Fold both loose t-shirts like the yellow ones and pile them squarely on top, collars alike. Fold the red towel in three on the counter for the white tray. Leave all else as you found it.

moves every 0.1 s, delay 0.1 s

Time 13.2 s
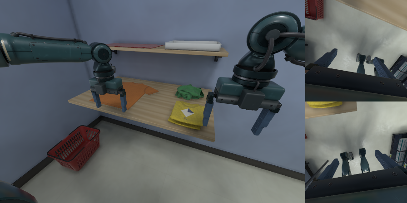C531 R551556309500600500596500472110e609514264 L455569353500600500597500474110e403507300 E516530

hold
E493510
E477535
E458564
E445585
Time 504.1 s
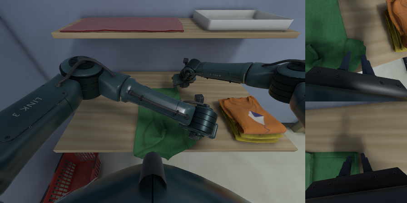C546 R536611394489584553598499521028e584541307 L544607318524586545591496458031e458540310 E500545

L513504499
L506502499
R500500500
hold
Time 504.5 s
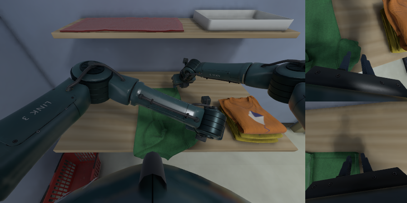C546 R536611394489584553598499521028e584541308 L548608317524586545591496458031e464542308 E500545

hold
R500501501 L500501501
R500502501501500501500 L501503501
R499503501 L501506502500500501500
R500504502 L501507502
R499506502 L502508503
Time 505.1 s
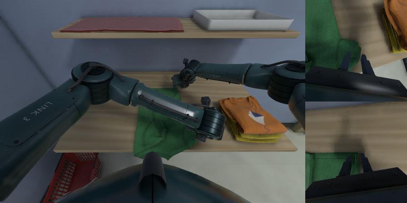C546 R536611395488584553598500521028e584542307 L549609318524586545591497458031e464543308 E500545

R499506502 L502509503500500501500
R499505502 L502509502
R499504503 L501508502
R500503502 L501506501
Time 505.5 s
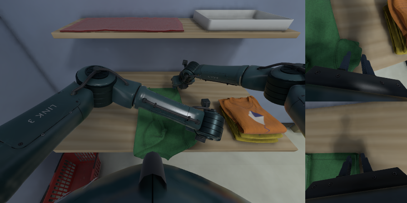C546 R536614395488584553598500521028e583543308 L549613319523586545591498458031e466545308 E500545

R500503501 L501504501
hold
hold
L500500500501500501497
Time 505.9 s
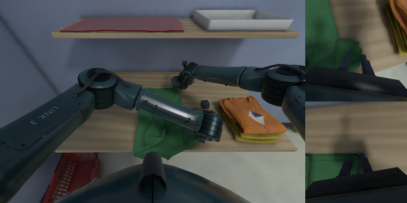C546 R536615396488584553598500521028e582544308 L550615319523586545591498458031e466546307 E500545

L500500500501500501509
L500500500500500500500
hold
hold
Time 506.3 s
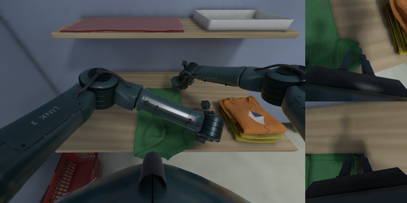C546 R536615396488584553598500521028e582544308 L550615319522586546591499458030e467546307 E500545

hold
hold
R500502500 L500502500
R500503500 L500503500
R500504500 L500503500
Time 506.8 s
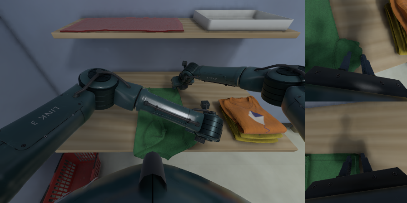C546 R536615396488584553598500521028e582544308 L550615319523586546591499458030e466547307 E500545

R500504500 L500503500
R500504500 L500503500
R500503500 L500503500
R500503500 L500503500
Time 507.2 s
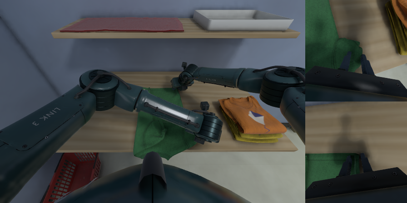C546 R536617396488584553598500521028e581545308 L550617319523586546591499458030e467547307 E500545

R500503500 L500503500
R500504500 L500503500
R500505500500500500496 L500504500500500500495
R499504500 L499504500
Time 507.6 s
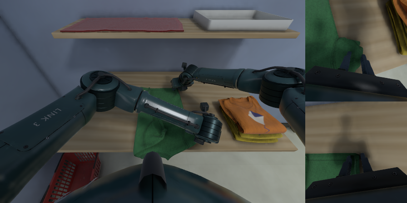C546 R536617396488584554598500521028e581546308 L550618320523586546591499458030e467548307 E500545

R499504500500500500495 L499503500499500500493
R499505500 L499503500
R500505499499500500494 L499503500499500500496
R499505499
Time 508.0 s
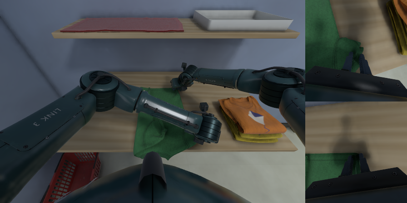C546 R535617396488583554598501521016e581546308 L549618320523586546591499458017e466548307 E500545

R500505499499500499497 L499504501500500500495
hold
R500505500499500499497 L499503500499500500497
R499505499 L499503501
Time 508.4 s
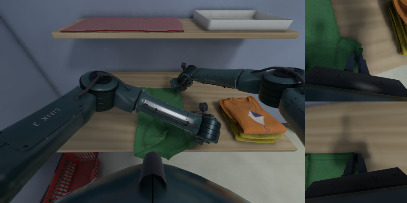C546 R535617396488583554598501522008e581546309 L549618320523586546591499458009e466548308 E500545

R500505499499500500497 L499503501499500500497
R499505499
L499504500
L498503501
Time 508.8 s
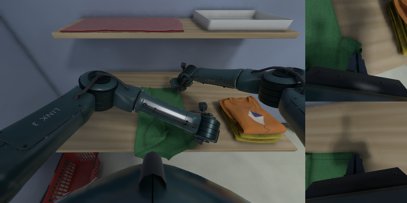C546 R534617396488583554598501521003e581546309 L549618320523586546591498458005e466548308 E500545

R498505499
hold
L499504501500500501500
hold
hold
